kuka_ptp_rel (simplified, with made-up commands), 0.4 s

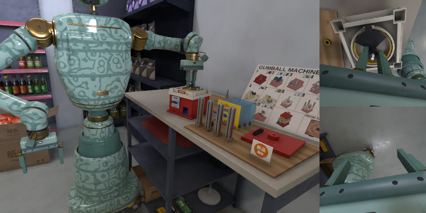R joints 33 54 -64 105 73 -85 74, 359 -293 706, 0 0 -100, 0 -100 0, 110. L joints 57 82 -49 121 122 -112 -117, 380 397 980, 3 0 -100, -18 -98 0, 21. Torso joints 323. Base. Camera 1113 -237 1143, -82 50 -29, 52 86 3

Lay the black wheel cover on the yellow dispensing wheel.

R: PTP_REL {A1 0.06, A2 -0.08, A3 -0.01, A4 -0.09, A5 0.06, A6 -0.09, A7 0.00}
L: PTP_REL {A1 -1.00, A2 -0.33, A3 -0.45, A4 0.25, A5 -1.96, A6 1.04, A7 -0.51}
L: GRIP(0.0)
